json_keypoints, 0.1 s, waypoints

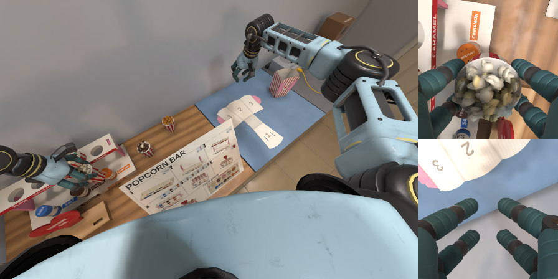R 648 -289 240, 26 -1 -97, 11 99 2, 17, tips 19 -17 131, 19 17 131, -19 17 131, -19 -17 131. L 337 381 196, 10 -15 -98, -84 -54 -1, 42, tips 19 29 131, 19 -29 131, -19 -30 131, -19 29 131. Base. Head -13 62. Camera 116 -14 682, 46 -11 -88, -22 -97 0
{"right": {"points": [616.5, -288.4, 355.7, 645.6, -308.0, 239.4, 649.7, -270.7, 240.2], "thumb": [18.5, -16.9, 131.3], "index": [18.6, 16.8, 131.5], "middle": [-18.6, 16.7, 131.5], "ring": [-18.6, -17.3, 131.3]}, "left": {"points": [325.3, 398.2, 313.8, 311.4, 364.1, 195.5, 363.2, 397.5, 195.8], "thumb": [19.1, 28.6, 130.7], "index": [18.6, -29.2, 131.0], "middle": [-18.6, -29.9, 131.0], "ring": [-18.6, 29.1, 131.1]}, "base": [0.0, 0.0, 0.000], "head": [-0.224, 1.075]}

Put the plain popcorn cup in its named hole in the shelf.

{"right": {"points": [616.6, -288.4, 355.5, 645.7, -307.5, 239.2, 649.7, -270.9, 240.0], "thumb": [18.5, -17.2, 131.5], "index": [18.6, 16.9, 131.4], "middle": [-18.6, 16.8, 131.4], "ring": [-18.6, -17.3, 131.2]}, "left": {"points": [314.9, 481.1, 326.2, 307.0, 450.8, 208.0, 345.6, 477.6, 207.9], "thumb": [19.0, 20.9, 129.2], "index": [18.6, -16.7, 128.5], "middle": [-18.6, -17.2, 128.4], "ring": [-18.6, 16.4, 128.5]}, "base": [0.1, -0.3, 0.000]}
